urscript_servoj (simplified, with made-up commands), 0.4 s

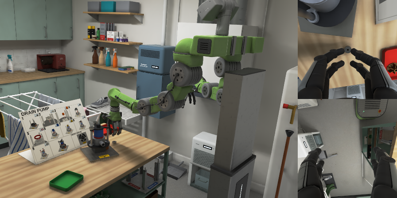R joints 27 -14 91 34 123 144 6, 465 -394 209, 0 0 -100, 0 100 0, 126, tips 18 -74 147, 18 74 147, -18 74 147, -18 -74 147. L joints -4 29 24 43 140 119 -45, 625 159 77, -1 0 -100, 99 -16 -1, 14, tips 19 15 147, 18 -15 147, -18 -15 146, -18 15 147. Torso joints 847. Base. Camera -624 1213 759, 65 -71 -26, -73 -68 5
right: servoj([0.4743, -0.2427, 1.5837, 0.5951, 2.1481, 2.5133, 0.1027])
right: rq_move(0)
right: set_thumb([0.018, -0.074, 0.147])
right: set_index([0.018, 0.074, 0.147])
right: set_middle([-0.018, 0.074, 0.147])
right: set_ring([-0.018, -0.074, 0.147])
left: servoj([-0.0704, 0.5112, 0.4180, 0.7438, 2.4381, 2.0712, -0.7899])
left: rq_move(226)
left: set_thumb([0.019, 0.015, 0.147])
left: set_index([0.018, -0.015, 0.147])
left: set_middle([-0.018, -0.015, 0.146])
left: set_ring([-0.018, 0.015, 0.147])
set_torso([0.847])
set_base([0.000, 0.000, 0.0000])

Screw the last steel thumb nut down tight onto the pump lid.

left: servoj([-0.0699, 0.5401, 0.3224, 0.7316, 2.5113, 1.9422, -0.6304])
left: set_ring([-0.018, 0.014, 0.147])
set_base([0.000, 0.000, 0.0001])
